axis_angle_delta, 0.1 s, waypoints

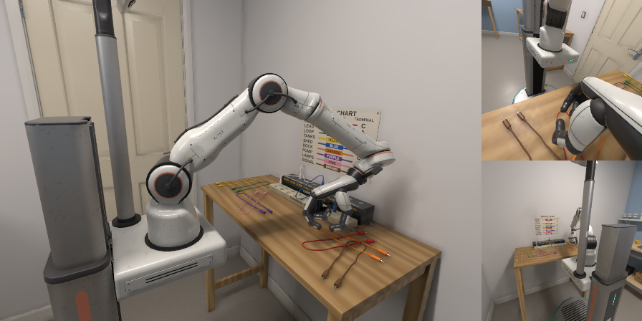R 490 -196 76, -25 -22 -94, -62 78 -2, 7, tips 24 46 155, 25 87 157, 9 62 105, -14 57 94, -31 56 85. Base. Camera -81 -642 472, 48 84 -24, 87 -49 1

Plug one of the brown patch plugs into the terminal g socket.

position: -4.1 -5.9 -2.5; rotation: -0.58 0.81 0.11 13.7; gripper: 0.7; thumb: 0.0 0.0 0.0; index: 0.0 0.0 0.0; middle: 0.0 0.0 0.0; ring: 0.0 0.0 0.0; little: 0.1 0.0 -0.1
base: 0.0 0.0 0.0
